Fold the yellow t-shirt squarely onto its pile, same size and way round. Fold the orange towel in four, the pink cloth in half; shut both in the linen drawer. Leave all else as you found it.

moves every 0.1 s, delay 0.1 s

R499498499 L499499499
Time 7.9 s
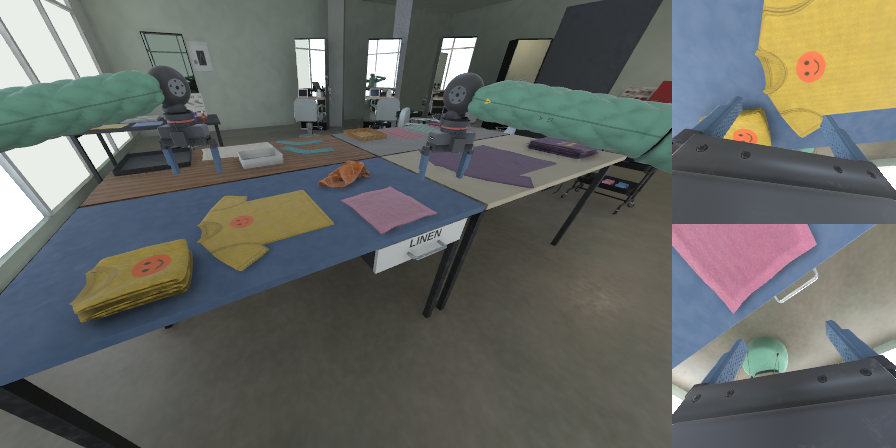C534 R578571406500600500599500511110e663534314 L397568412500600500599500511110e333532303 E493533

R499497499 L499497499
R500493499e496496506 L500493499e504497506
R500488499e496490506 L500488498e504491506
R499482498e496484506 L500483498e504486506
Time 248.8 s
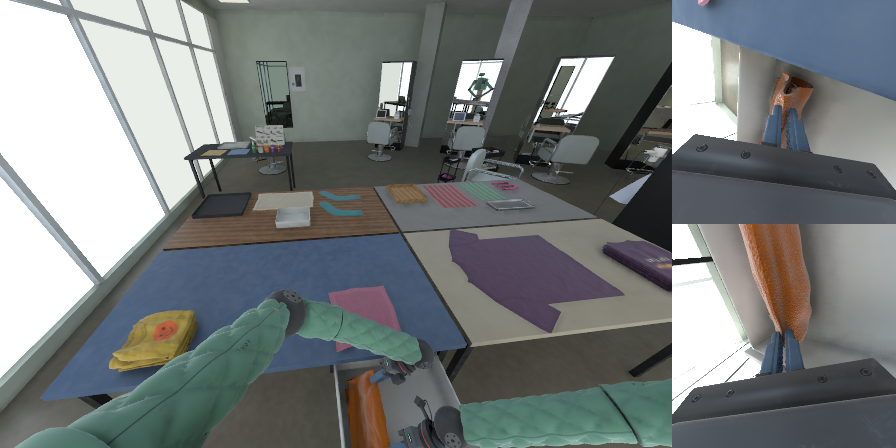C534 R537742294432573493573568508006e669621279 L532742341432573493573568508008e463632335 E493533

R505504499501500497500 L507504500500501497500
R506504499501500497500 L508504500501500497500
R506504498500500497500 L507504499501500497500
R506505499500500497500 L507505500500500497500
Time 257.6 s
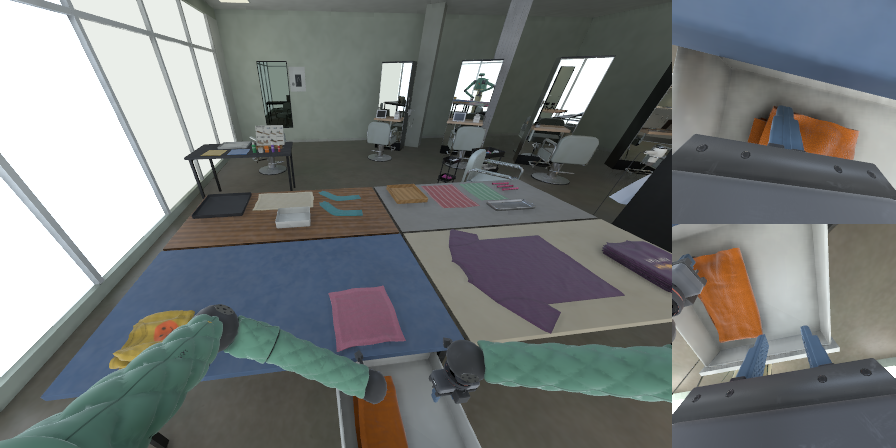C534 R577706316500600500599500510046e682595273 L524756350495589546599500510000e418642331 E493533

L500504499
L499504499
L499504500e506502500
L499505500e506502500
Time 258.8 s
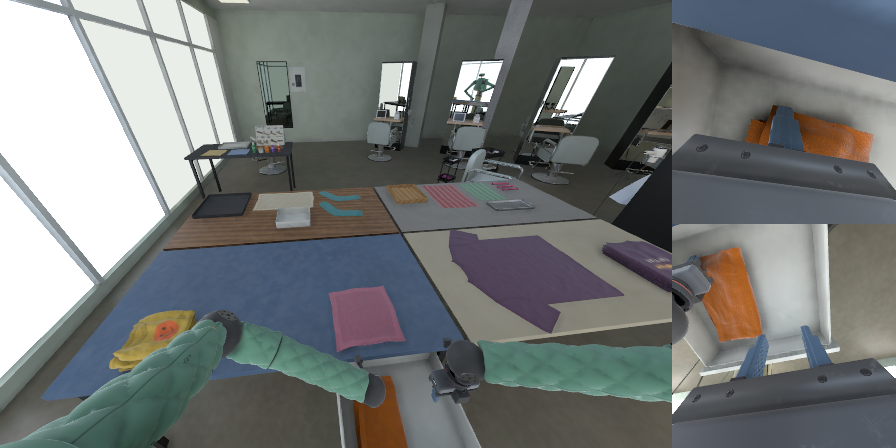C534 R578706316500600500599500510046e682595273 L524762350495588547599500510000e421645330 E493533

hold
hold
hold
hold
L498499499501500500500
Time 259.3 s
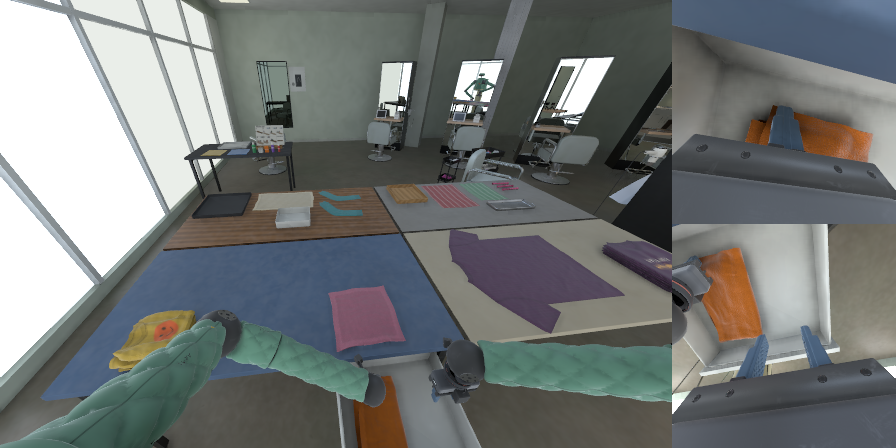C534 R577706316500600500599500510046e681595273 L524762350495589546599500510000e420645330 E493533

L496499499
L494499498
L493499498
L493499497
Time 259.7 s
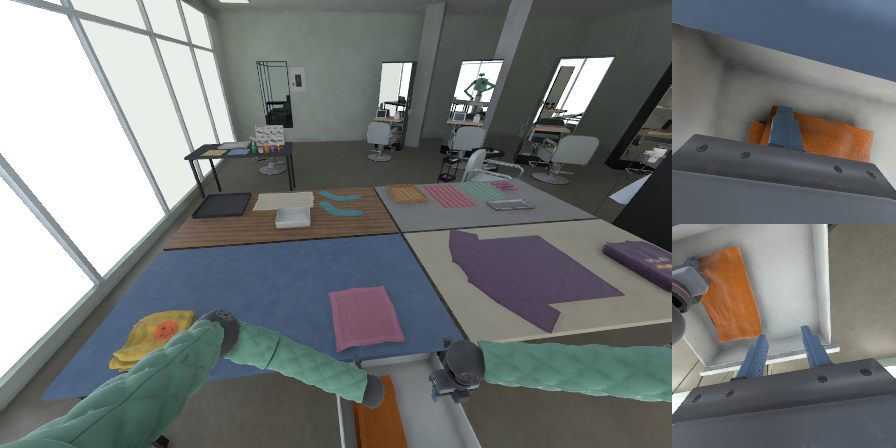C534 R577706316500600500599500510046e681595273 L522762349495588547599500510000e419645329 E493533

L493499497
L493499497
L493499497
L494499497e500499501
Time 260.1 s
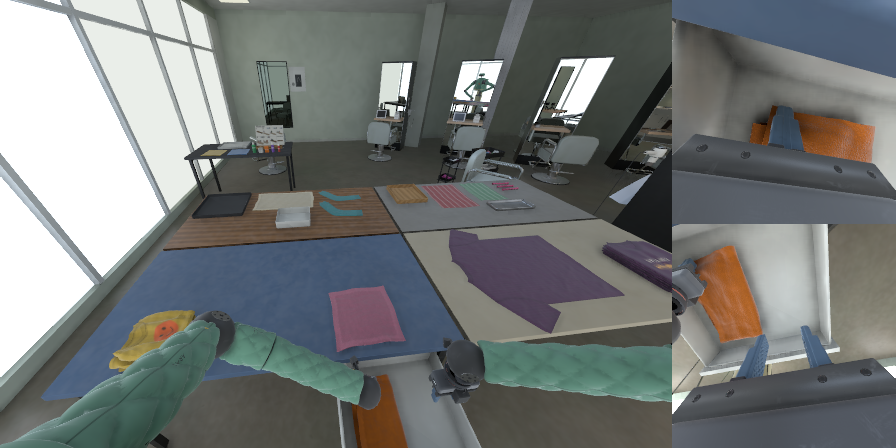C534 R578706316500600500599500510046e682595273 L519762348495588547599500510000e416645329 E493533

L496499498e501499501
Le502500500
L498499499
hold
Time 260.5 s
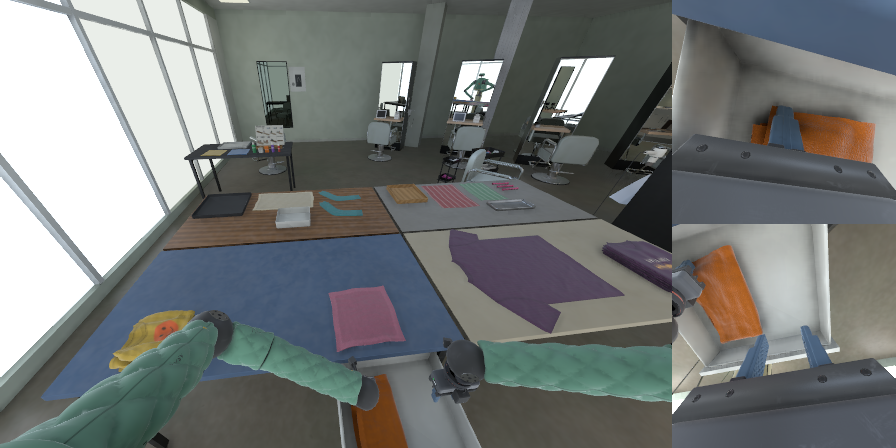C534 R578706316500600500599500510046e682595273 L518762348495588547599500510000e415644329 E493533

L499499499
hold
L500497498
L500494497
L500490497
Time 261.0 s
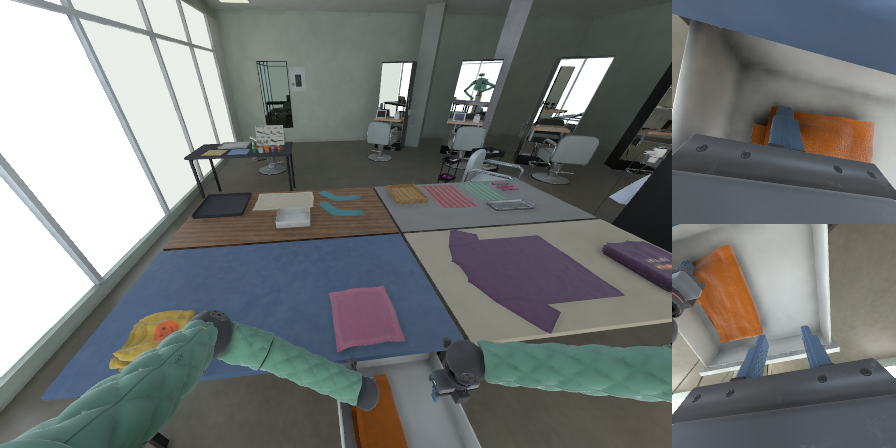C534 R578706316500600500599500510046e682595273 L518761348495588547599500510000e415644329 E493533

L500487496501500499500e500495504
L500485496e500493505
L500483496500500500510e499493505
L501481496498500500507e498492505
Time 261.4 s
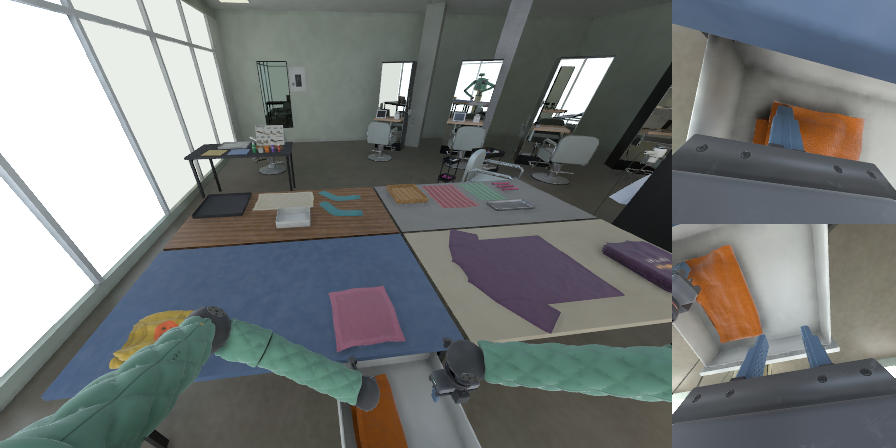C534 R578706316500600500599500510046e682595273 L518756346496588548599499510000e414642330 E493533

L501479497496500499509e497490506
L502476497495500499500e497488508
L503474497495500499510e498487508
L504473498494500500500e499487508
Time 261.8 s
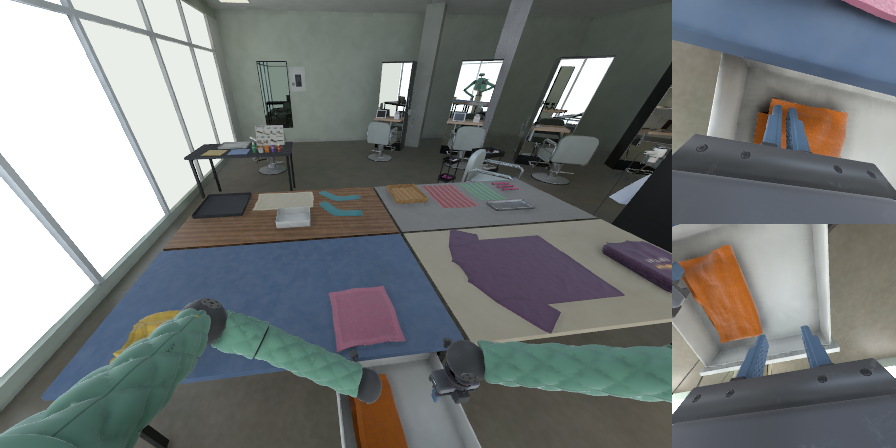C534 R578706316500600500599500510046e682595273 L519747345496591542599499510014e411637333 E493533

L506471498494500500505e500486509
L507471498494500499500e501486509
L507471499494500499507e501485509
L507471500494500499500e501486508
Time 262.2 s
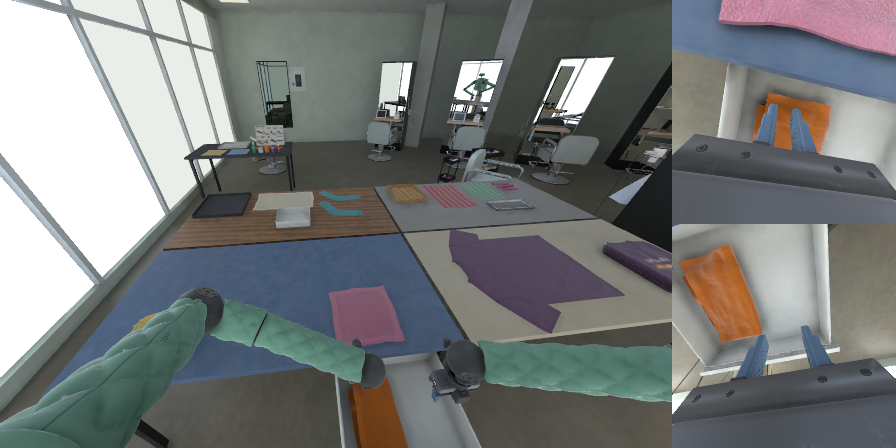C534 R578706315500600500599500510046e682595273 L522736345497594535599500510019e410631337 E493533

L507472502494500499507e502487508
L507472507494500499500e503486508
L507473510493500499508e504486508
L508472514493500499500e505485508
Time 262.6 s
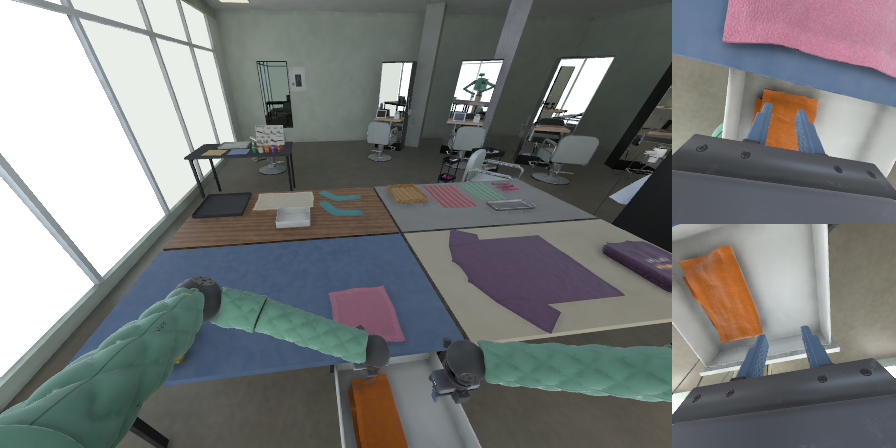C534 R578706315500600500599500510046e682595273 L525723347498597525599499510041e409625340 E493533

L508474515493500499504e506486508
L507478513495500499500
L505484510496500500500
L502491504
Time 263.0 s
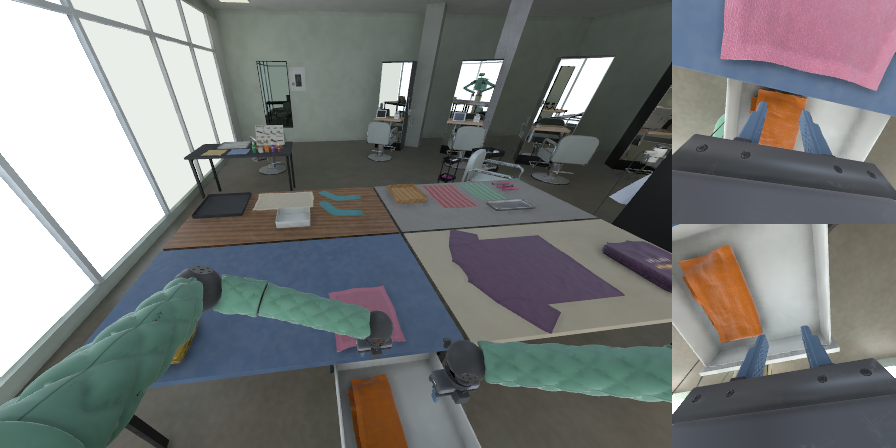C534 R578706315500600500599500510046e682595273 L529713353499599516599499511045e410618343 E493533

hold
hold
hold
E498508
E491529
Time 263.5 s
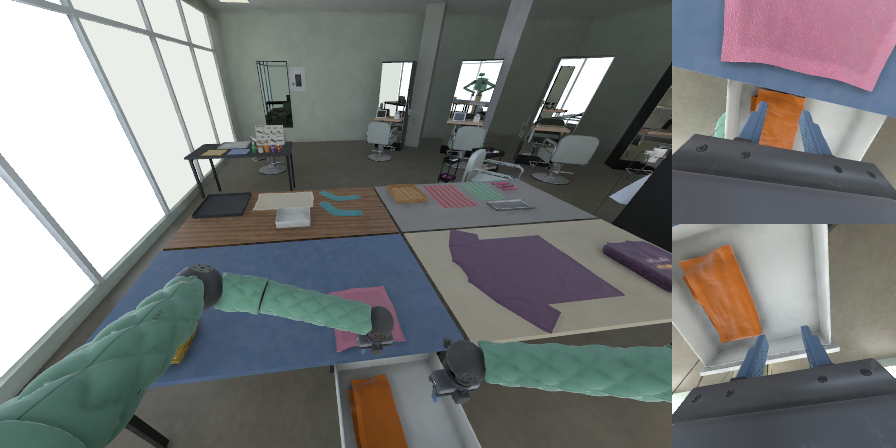C534 R578706315500600500599500510046e682595273 L530712354499599514599500510045e410617344 E493533

E484554
E480566
E483557
hold
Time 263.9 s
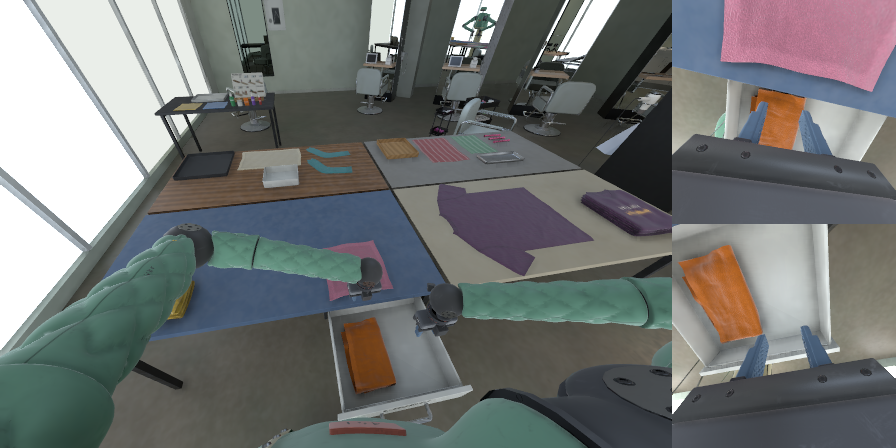C546 R572701321500600500599500517046e678590285 L521707356498599514599500517045e403612338 E489545

hold
hold
hold
hold
hold
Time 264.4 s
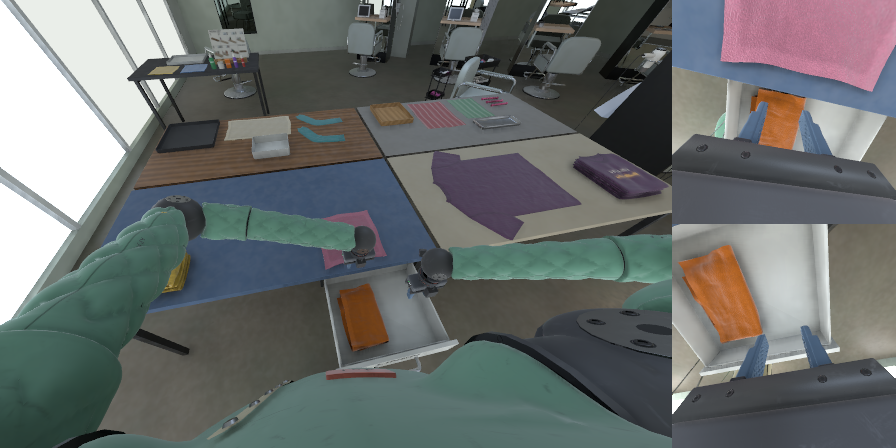C551 R569699323500600500598500519046e677588291 L518705357497599514598500519045e400610336 E488550

hold
L497499497500503500497
L494499494501507501491
L491499491501511503500
L489500489501515504491
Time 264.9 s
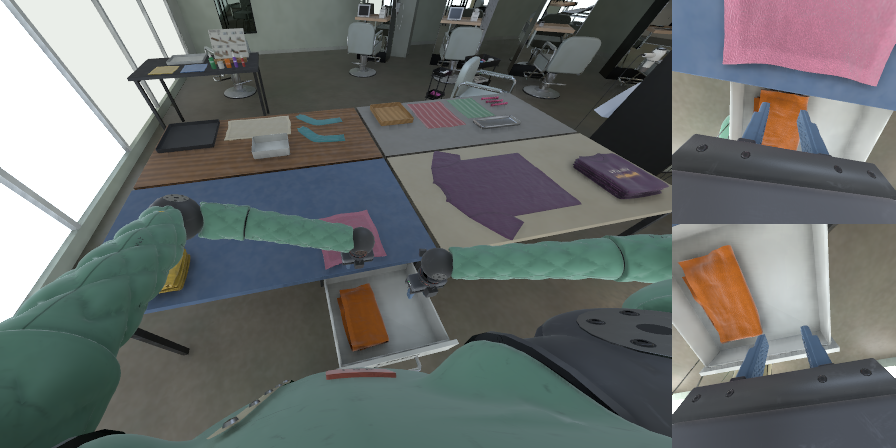C551 R569699323500600500598500519046e677588290 L516705356497599515599501512036e399610336 E488550

L489502488502516503500e499489504
L489502488502516503495
L490502489502516504500
L490504488501516504494
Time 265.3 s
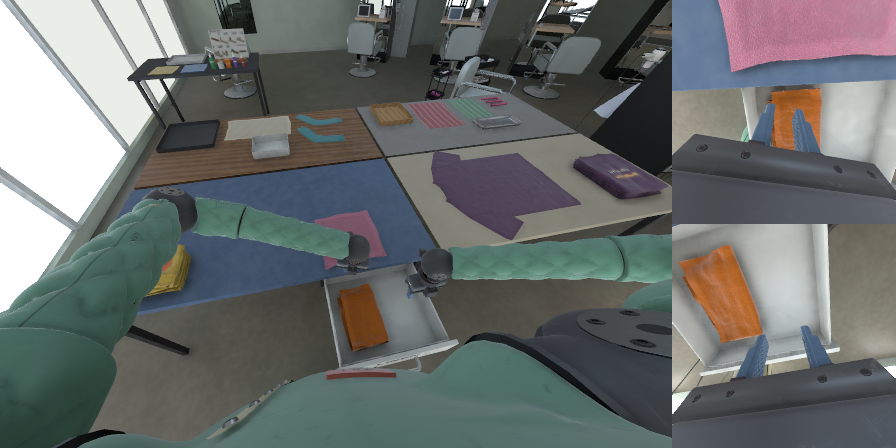C551 R569699323500600500598500519046e677588291 L512706352496598519599506489026e397605338 E488550

L491504489501516504500
L491504489502516504494e504491505
L492505489502516504500e504491505
L492505489502516504496e505491505
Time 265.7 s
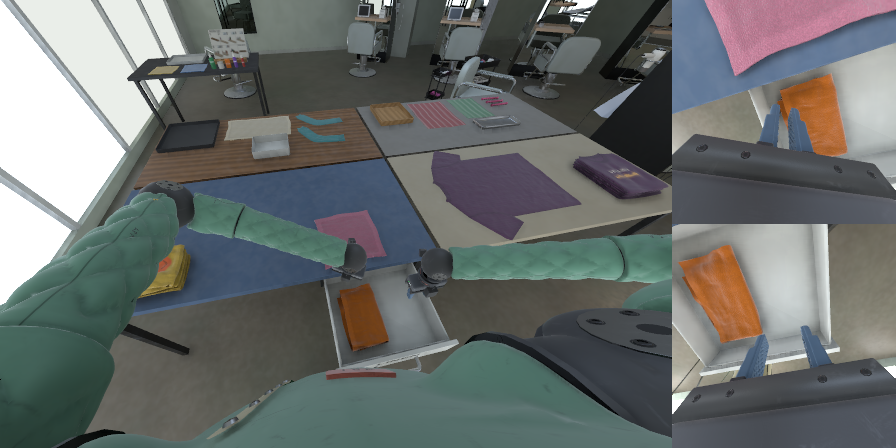C551 R569699323500600500598500519046e677588291 L508709347495597523593513465014e397601339 E488550

L493505490502516504500
L493506490502516504500
L494508490502516505500
L494509489502516506500
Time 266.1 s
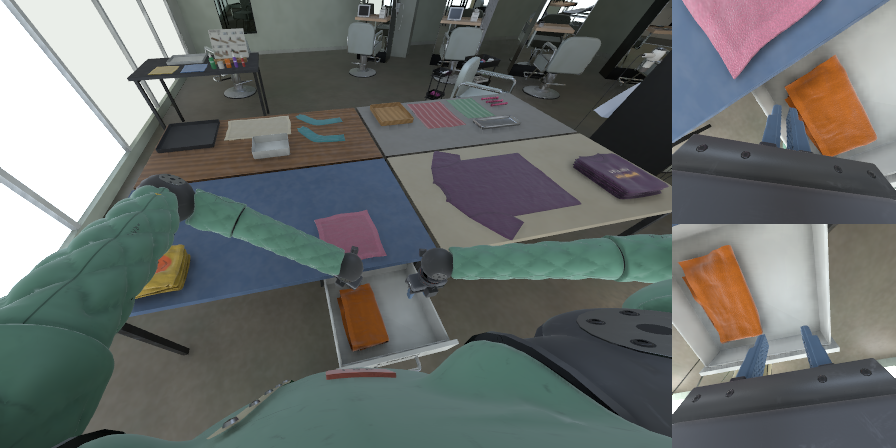C551 R569699323500600500598500519046e677588291 L505712343495596527580520444009e398598341 E488550

L494510489502515506500e516495506
L494512489503515507503e516498505
L495514490503515507503e510509500
L495515489503514506497e502520494
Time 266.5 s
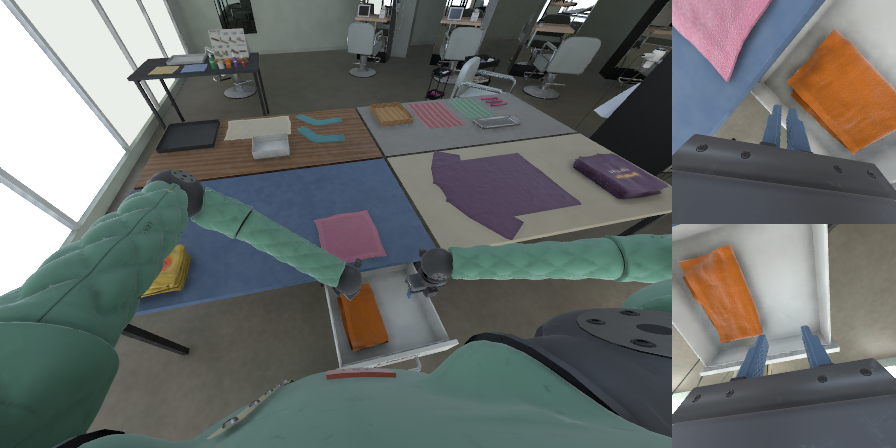C551 R569699324500600500598500519046e677588291 L503717339492594532562530428009e403596343 E488550

L495515490503514506500e497524491
L495516490503515506488e498525490
L496516492503515506500e499522491
L497516494503515506500e500521491
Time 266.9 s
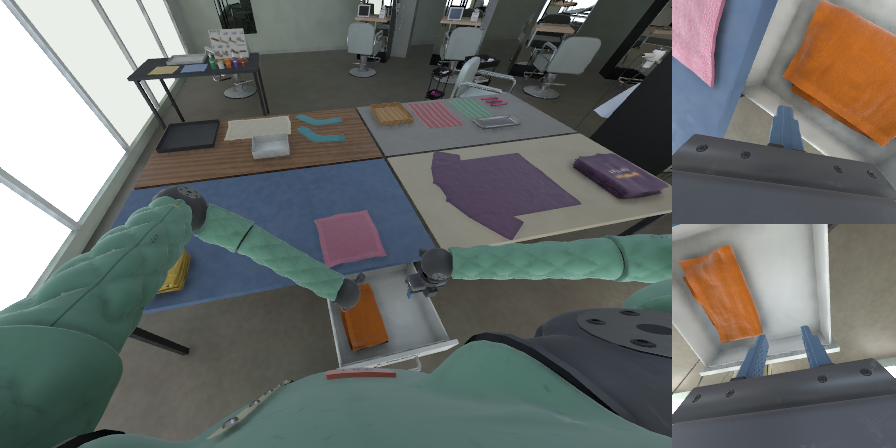C551 R569699324500600500598500519046e677588291 L501725335491592538542538417000e403605339 E488550

L498516496502514506500e499522490
L499514498502512505500e497523488
L499514499502508504500e495526485
L499514501502503502500e494526484
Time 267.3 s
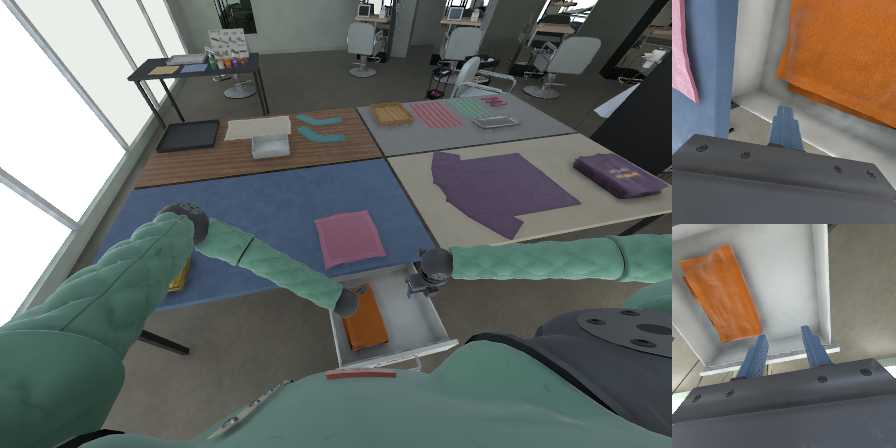C551 R569699324500600500598500519046e677588291 L501732334492590543521543412000e401615335 E488550

L499513502502501501500e498519489
L499512503502502501500
L500510503e503509496
L500507503501501500500e500511493
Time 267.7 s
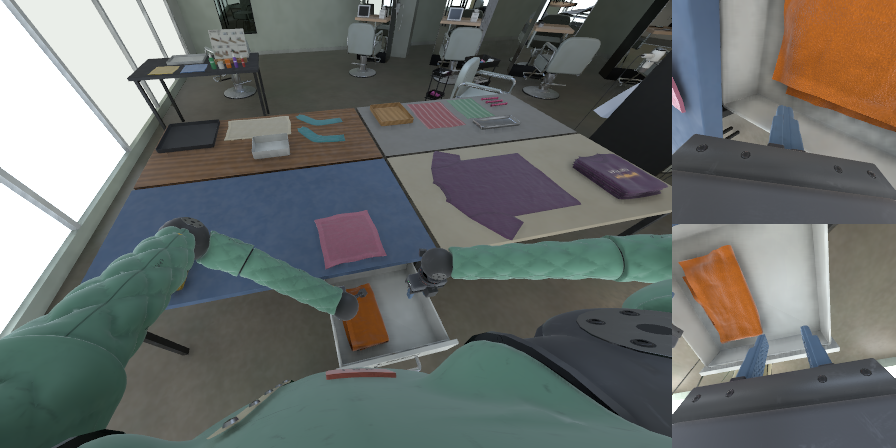C551 R569699324500600500598500519046e677588291 L501738336491589545517546413000e400623330 E488550

L499503502
hold
hold
hold
R499501495 L502493499500496499510
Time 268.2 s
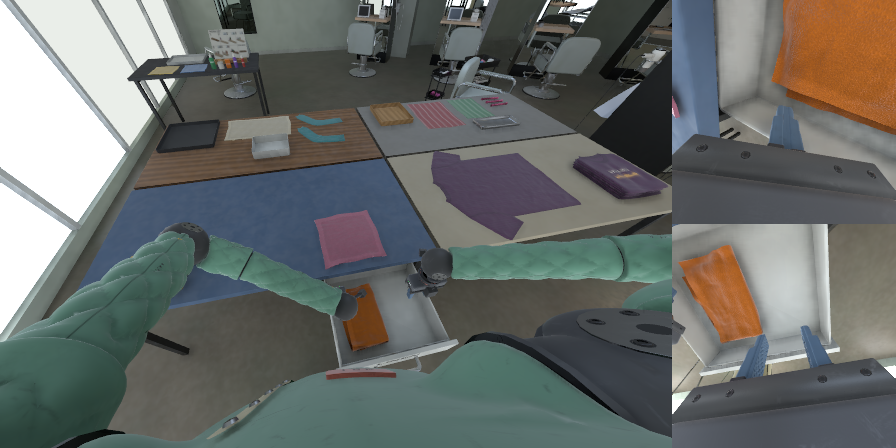C551 R569699324500600500598500519046e677588291 L500740337491589546517546413000e399626328 E488550

R499504491 L505487498498493497509
R499508487 L508482498496489496500
R499510485 L509478499496486495504
R498511484 L510477500496485495500
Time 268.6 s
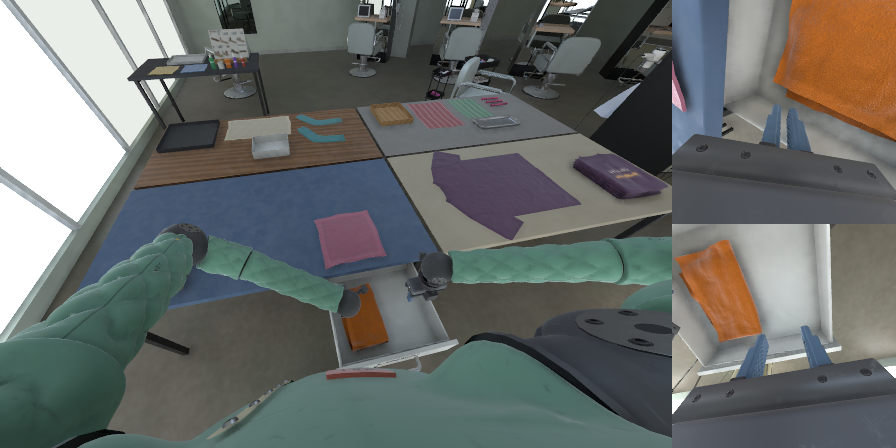C551 R569701321500600500598500519046e677589290 L503735336490590542527543414010e398627327 E488550

R497511485 L510480500495485495512e501503499
R497512486 L511485500495485494500e503506498
R496512488500500501500 L512489501496484494503e505509496
R495510490500500502500 L512495502497484496500
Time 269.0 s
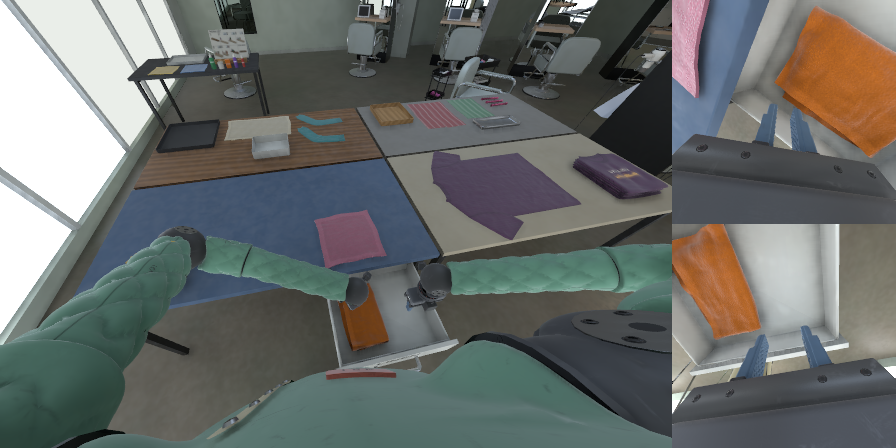C551 R568707315500600500598500519046e676593290 L508727337489594532550533420020e397628326 E488550

R495510491500500503500 L513498503498484498504
R494510491499500504500 L514499503498484499500
R493510491499500504500 L514499503498483499504
R493510491499500504500 L514499504498483499500
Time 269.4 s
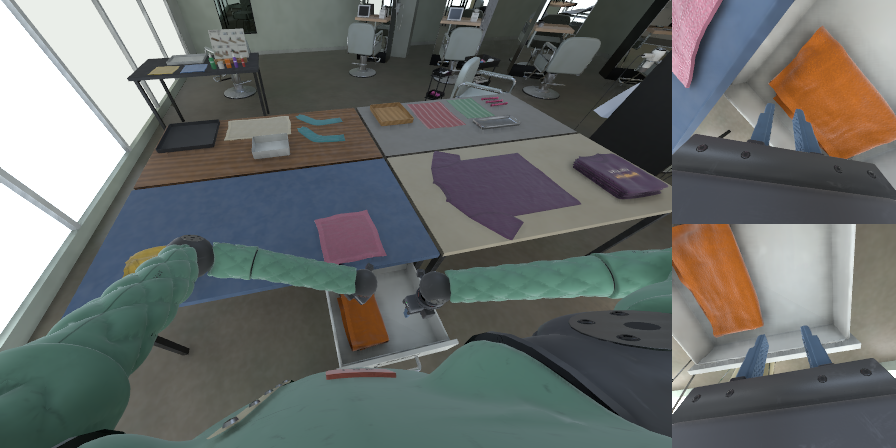C551 R566712311496600499598504519046e675595289 L514726338485596525570528434027e402634323 E488550

R492510491499500504500 L514499505498484499503
R491510492499500503500 L514499506499484499500e519510497
R491510493500500504500 L515499505499483498504e521510497
R491509493500500504500 L514500505498484498500
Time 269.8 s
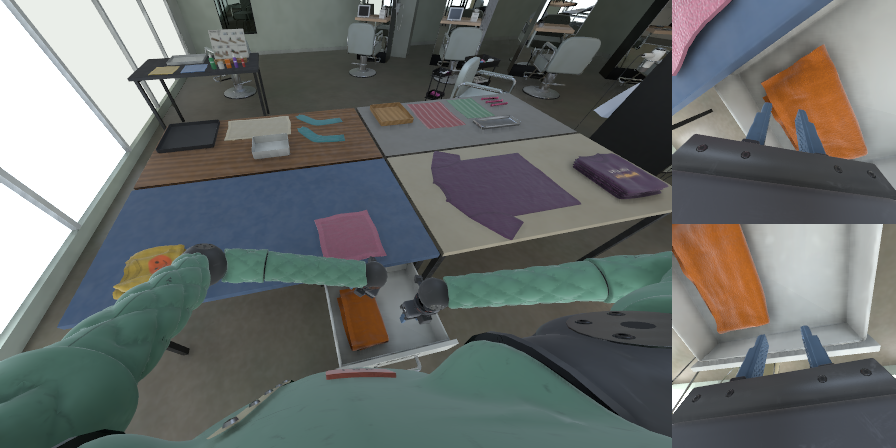C551 R563717308490600498598510519046e674598289 L520726341481597518585525453034e409640321 E488550

R492510493499500504500 L514500505498484499504
R491510494499500504500 L513499506499484499500
R491510495499500504500 L513500505498483499503
R491510496499500504500 L512500504498484499500
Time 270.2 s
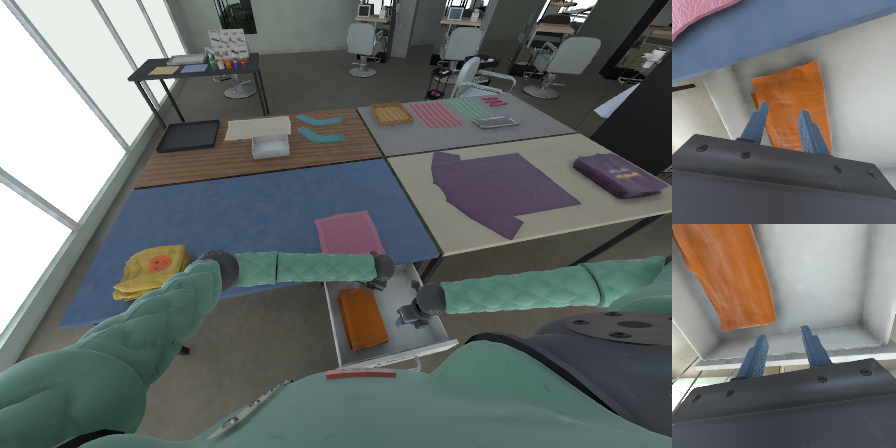C551 R559722306484599497597516519046e673602289 L526727344480597510594522475042e416645318 E488550

R492511497500500503500 L511500504499485499500
R492512497500500503500 L510502504499488501500e520505499
R492512497499500503500 L510503503499491502500
R492512497499500503500 L510507503500492503500
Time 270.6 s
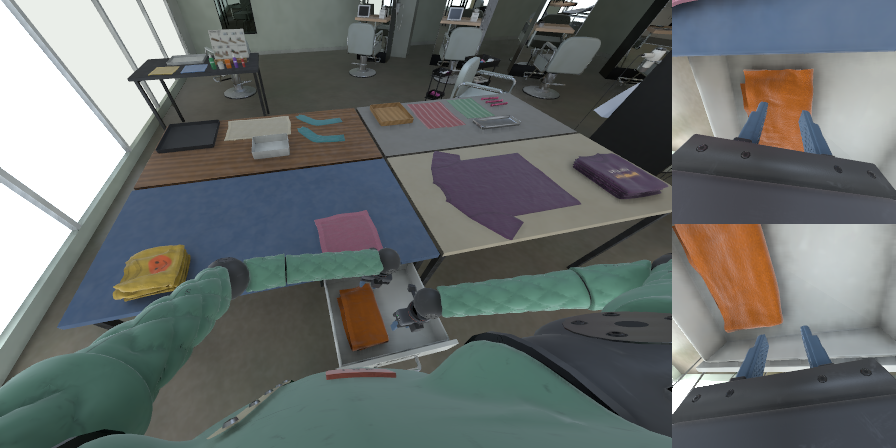C551 R556727305479598496596522519046e671606290 L532728346478598502598522496045e422649316 E488550

R492511497500500503500 L509509503500493503503
R493512498500500503500 L509511503500493503500
R493512498500500503500e494507506 L508512503500493502500
R492512497499500503500 L507513502499493502500
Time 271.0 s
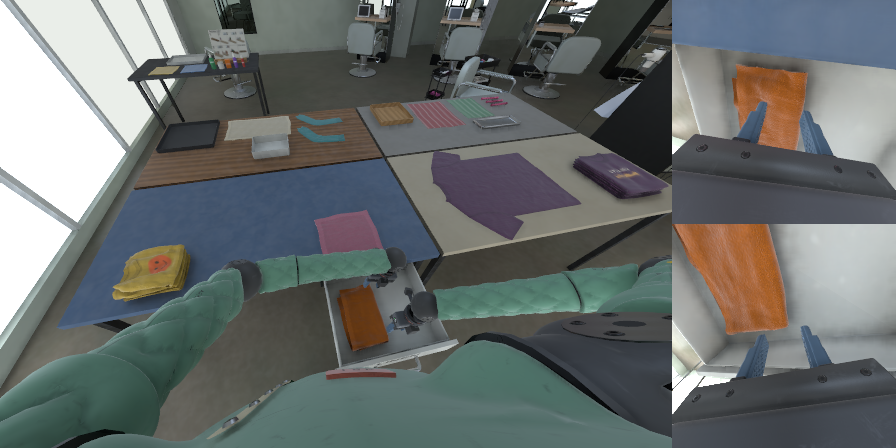C551 R553733304474596495595526519046e669610290 L536732347474596499596526507048e431651315 E488550

R493512498499500502500 L506514502499493503500
R495509497500500502500 L506512501500494502500
R496506498500500502500 L503507501500496501500
R497503498 L501503500500498501500
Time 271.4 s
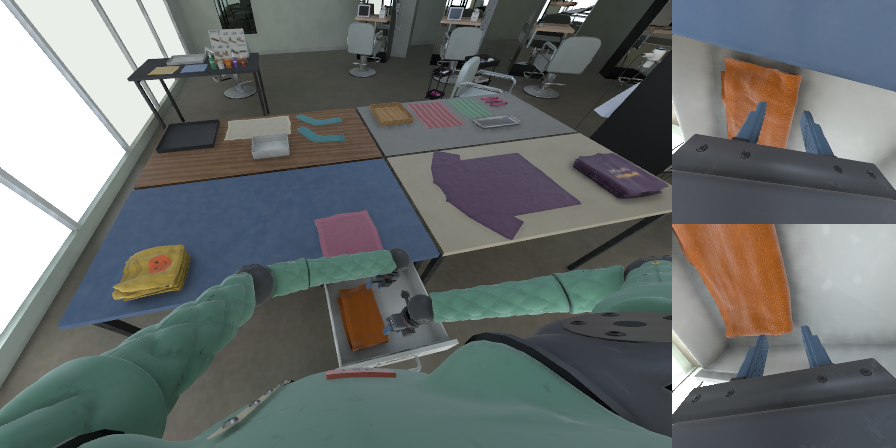C551 R550739303471595494594530518046e667613291 L539738349470595495594530517048e439654312 E488550

L500500499
hold
hold
R499502499 L498502499500500500497
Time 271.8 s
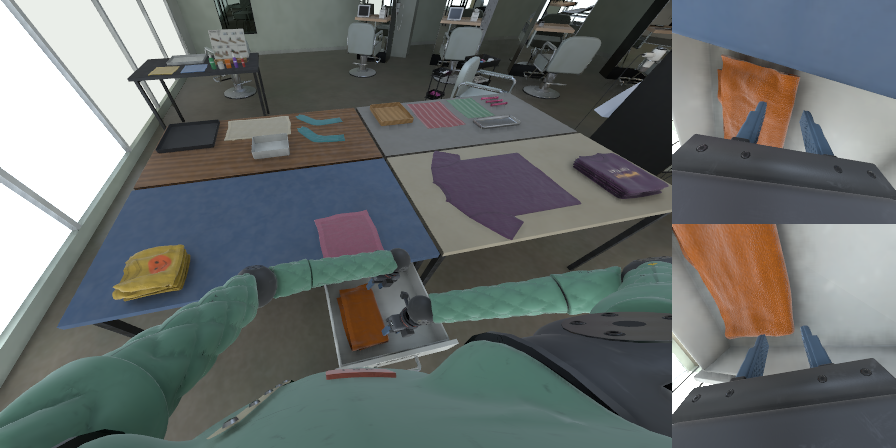C551 R549740303470595494593531518046e666614291 L539740349470595494593531519048e440654312 E488550

R498505499500500500495 L497505498500500500494
R496508499 L497508498e505499500
R495511499500500500491 L496511498500500499496
R495512498 L496511498
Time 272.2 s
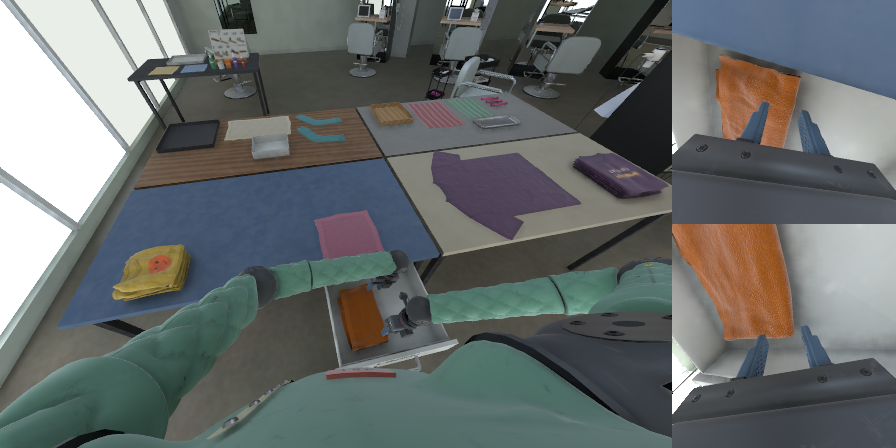C551 R548742303469595494593531518041e665616292 L539742349470595494593531518042e440654312 E488550

R496511498 L496511498500500500497
R497510499501500499500 L497509499
R498509499 L498509499
R498508499 L498508499
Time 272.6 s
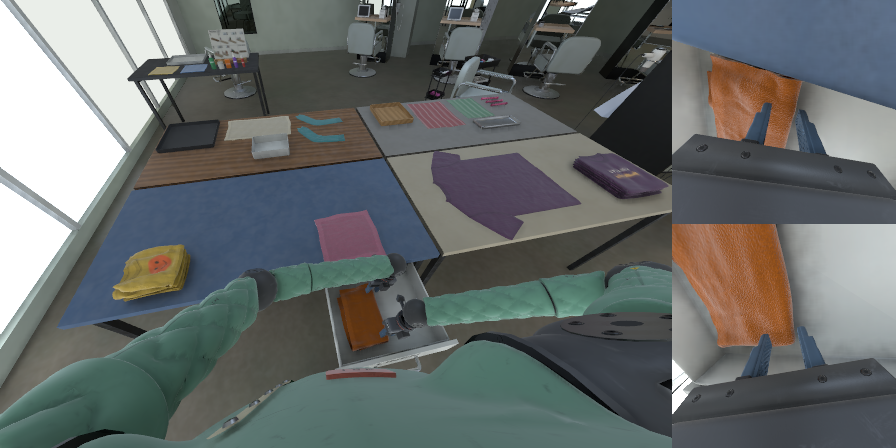C551 R547748303470595494593531518037e663620292 L538748348470595494593531518035e441656310 E488550

R498508499500500500497 L498508499
R498508499 L499507499
R499507498 L499506499
R499505498 L499505498
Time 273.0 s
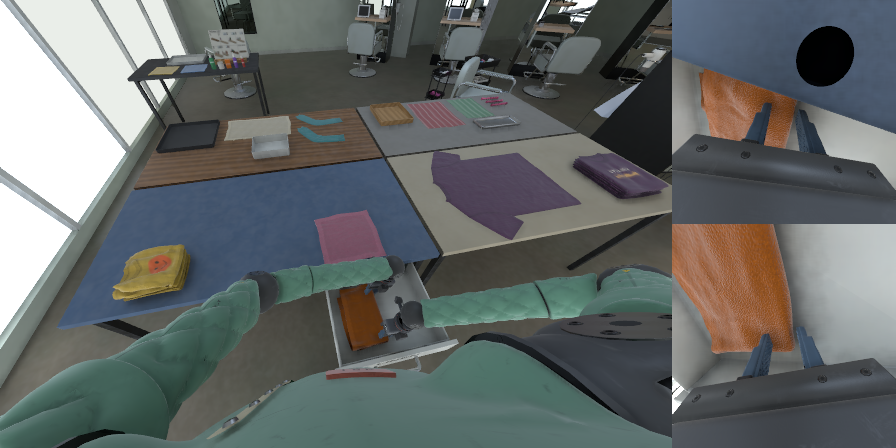C551 R546751303470595494593531518036e661623292 L537751348470595494593531518035e442657309 E488550

R499503499 L499503498
hold
hold
hold
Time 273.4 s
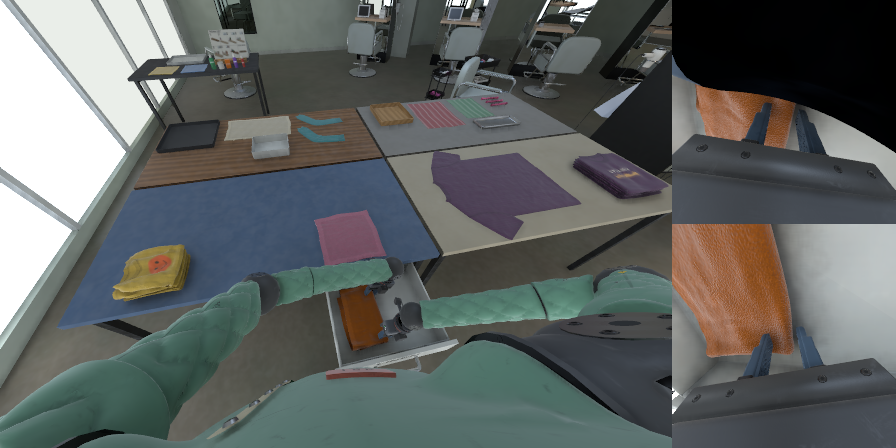C551 R546754303470595494593531518034e660624292 L537754348470595494593531518035e442658308 E488550

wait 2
L499500499
R499500499 L499501499
R499501498 L499501499
R499501498
R499501499 L499500499
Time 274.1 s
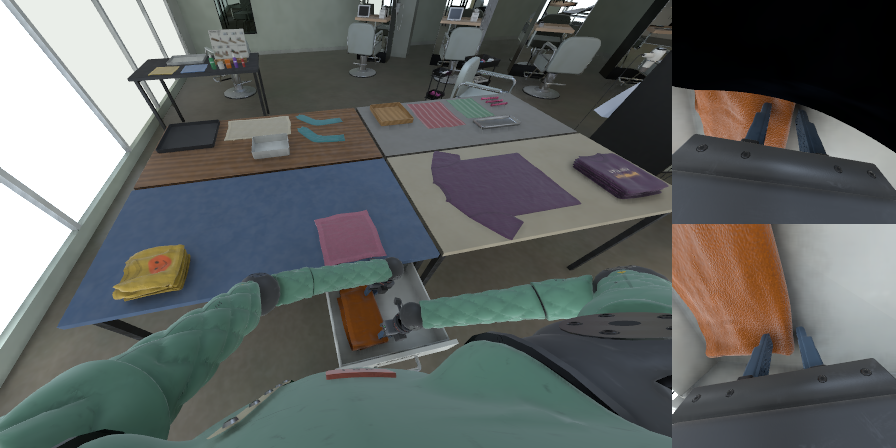C551 R546754303470595494593531518034e660624292 L537754348470595494593531518035e443658308 E488550

R499500499500500500496 L499500499501500500496
R498500499 L498500499
R498500499500500500495 L498500499500500500492
R498499499 L498500499
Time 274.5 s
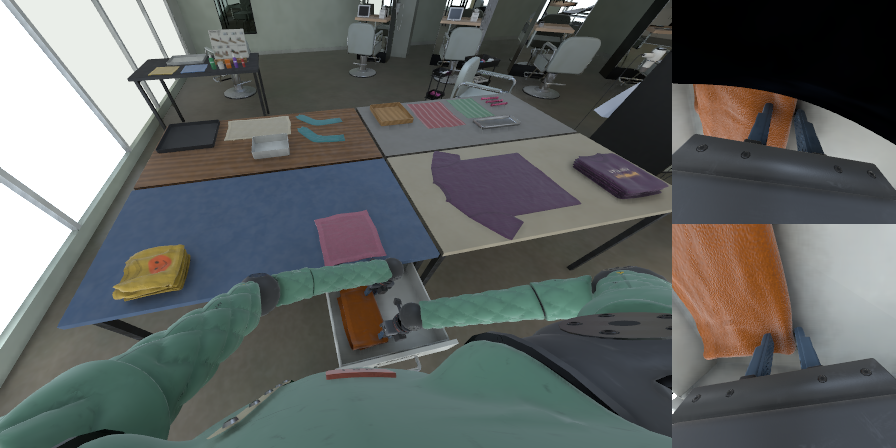C551 R546755303470595494593531518031e660625292 L537755348470595495593531519031e442658308 E488550

R499499498 L498499499
R499500498
R499501499500500500495 L498500499500500500495
R498500499
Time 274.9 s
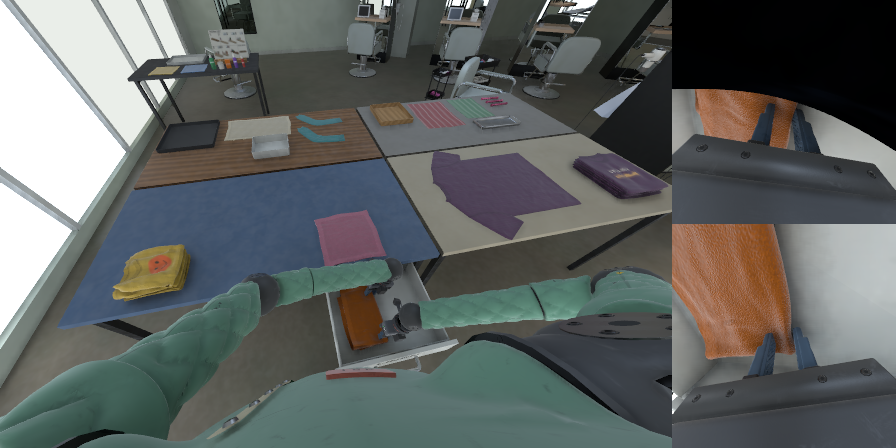C551 R545755303470595494593531518026e660625292 L536755348470595494593531518026e442658308 E488550

R498500499500500499495 L498500498500500499495
hold
R499500499 L498501499
hold
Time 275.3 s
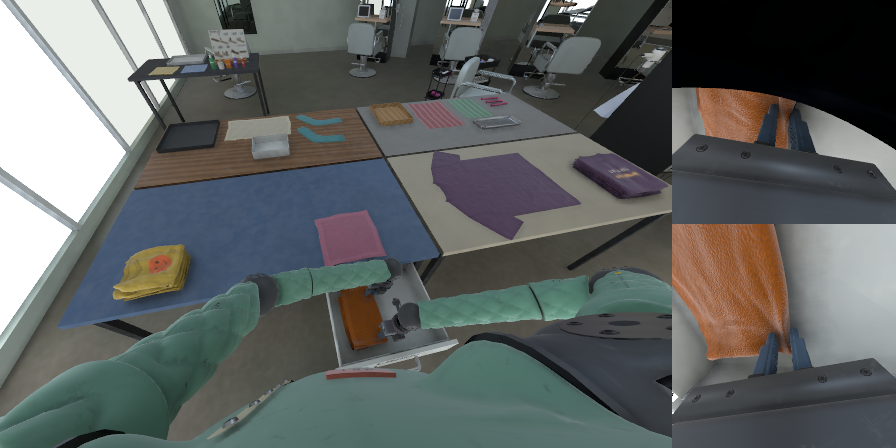C551 R545755303470595494593531518018e659626292 L536755348470595494593530518017e442658308 E488550

R499501499501500500494 L498500499500500500495
hold
R499500498500500500494 L497500499500500500494
R498500498
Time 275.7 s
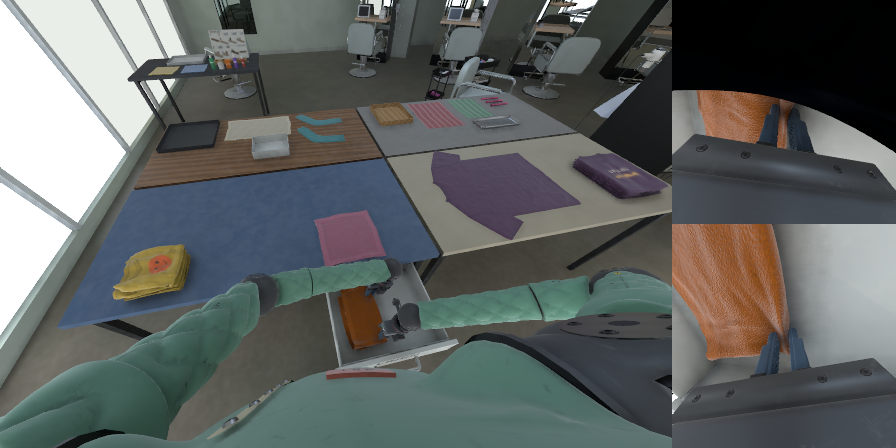C551 R545755303470595494593531518015e659626292 L536755348470595494593530518014e442658308 E488550

L497501499501500500496
R498501499 L497501499
R498500498500500500494 L497501499500500500495
R498500498 L497501499500500500495
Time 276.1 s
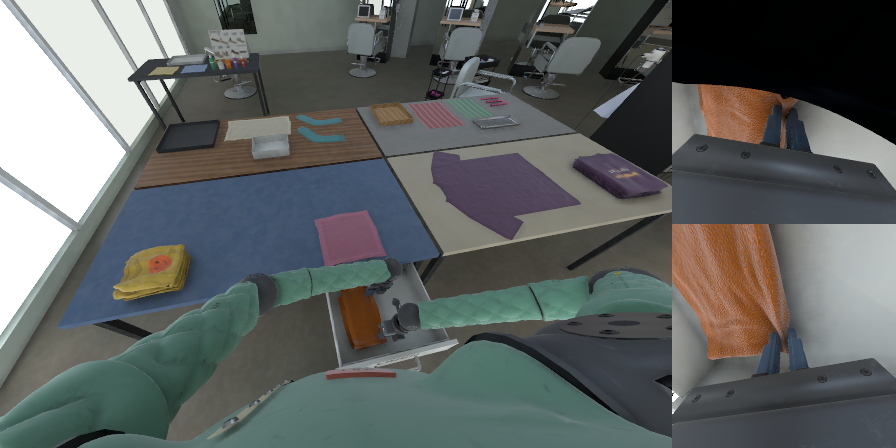C551 R544755303470595494593531518012e659626292 L535755348470595495593530519009e441658308 E488550

R498501498500500499495 L497501498
R499501498500500499495
R499501498500500500495 L498500499
hold
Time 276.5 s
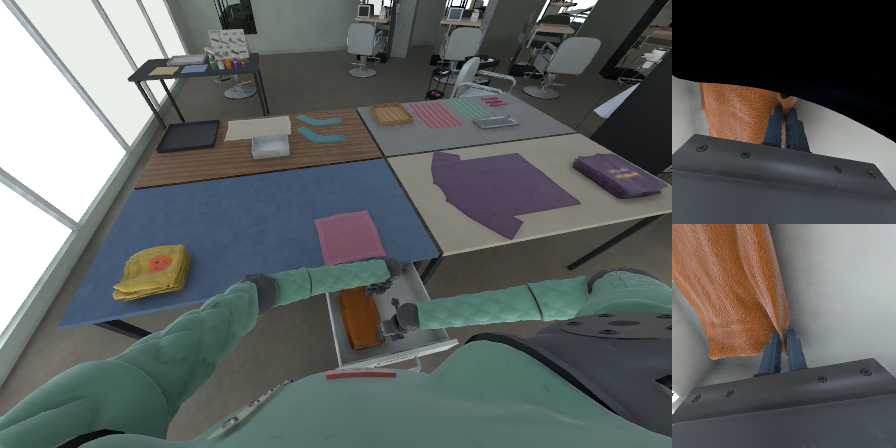C551 R544755303470595494593530519010e659626292 L535754348470595495593530519008e441658308 E488550

R499500498
hold
hold
hold
R499497498500500499500 L498496499500500499500
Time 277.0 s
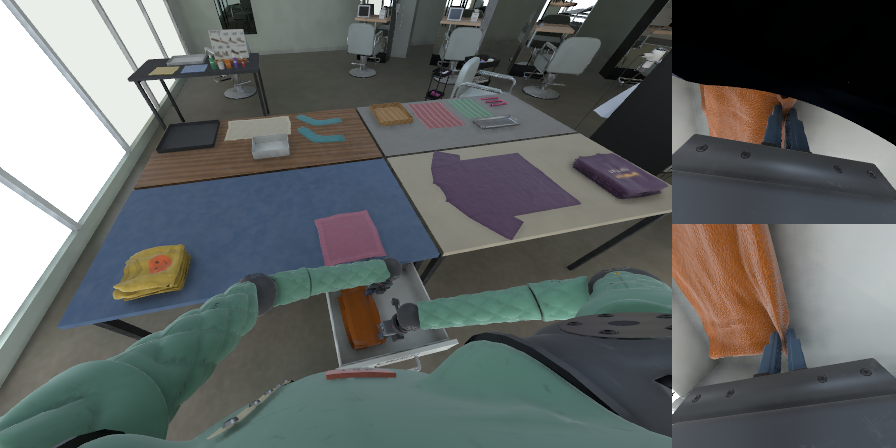C551 R544754303470595495593531519009e659626292 L535754348470595494593530519008e440658308 E488550

R498492498500500498500 L498492499500500498500
R497486498500500496500 L497486499501500496500
R497481499501500495500 L497481499501500495500
R497478499501500494500 L497479499501500495500
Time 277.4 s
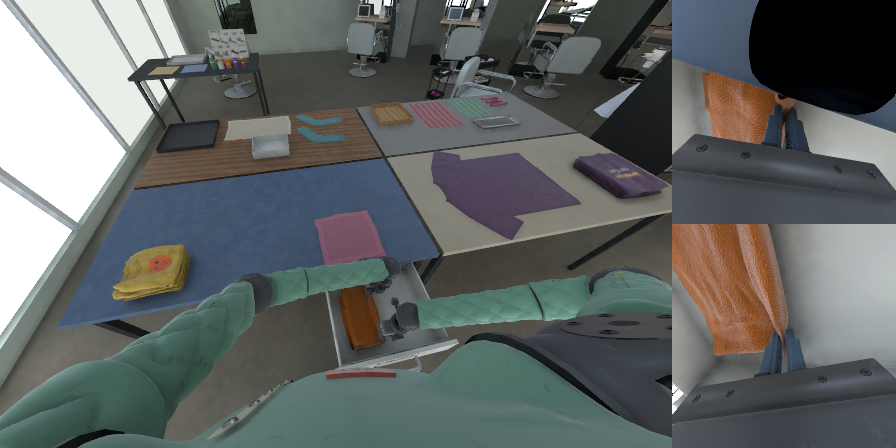C551 R543751303473596494594528519008e659626292 L534751348473596495594527519007e436658308 E488550

R497479498501500494500 L499479498501500495500
R498479498501500495500 L498479499501500495500e487495504
R498479498501500495500 L498478499501500495500
R498479498501500495500 L497479499501500495500
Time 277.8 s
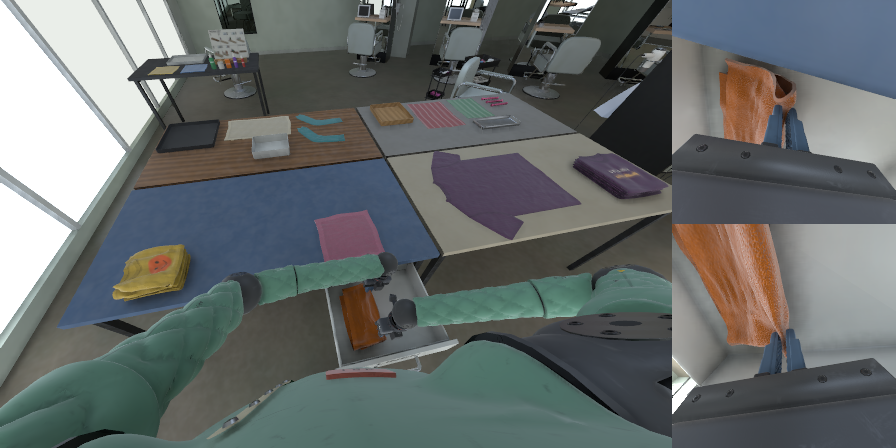C551 R543742303481598496596519519008e660624293 L534742348481598496596520519007e429657309 E488550

R497479499501500495500 L497479499501500495500
R497478499501500495500 L498478499501500494500
R498479498501500494500e497497509 L498478499501500495500
R499480499501500494500 L498479499501500495500
